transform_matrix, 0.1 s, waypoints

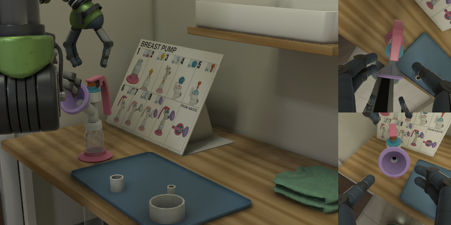R 417 99 1028, 79 21 -58, 28 -96 3, 69, tips 0 -44 146, 12 43 146, -12 43 147. L 557 136 1069, 2 1 -100, 32 -95 0, 60, tips 0 40 146, 12 -38 147, -12 -38 146. Base. Camera -460 -938 1334, 75 60 -27, 62 -79 -2
right matrix: 0.551 0.280 0.787 0.417 0.182 -0.960 0.214 0.099 0.815 0.025 -0.579 1.028; gripper: 0.069; thumb: 0.000 -0.044 0.146; index: 0.012 0.043 0.146; middle: -0.012 0.043 0.147
left matrix: 0.949 0.316 0.020 0.557 0.315 -0.949 0.008 0.136 0.022 -0.001 -1.000 1.069; gripper: 0.060; thumb: 0.000 0.040 0.146; index: 0.012 -0.038 0.147; middle: -0.012 -0.038 0.146
base: 0.000 0.000 0.000

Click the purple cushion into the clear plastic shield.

right matrix: 0.551 0.280 0.786 0.417 0.182 -0.960 0.214 0.099 0.815 0.025 -0.580 1.028; thumb: 0.000 -0.043 0.146; index: 0.012 0.042 0.147; middle: -0.012 0.042 0.147
left matrix: 0.949 0.316 0.004 0.557 0.316 -0.949 -0.002 0.137 0.003 0.003 -1.000 1.082; gripper: 0.061; thumb: 0.000 0.039 0.145
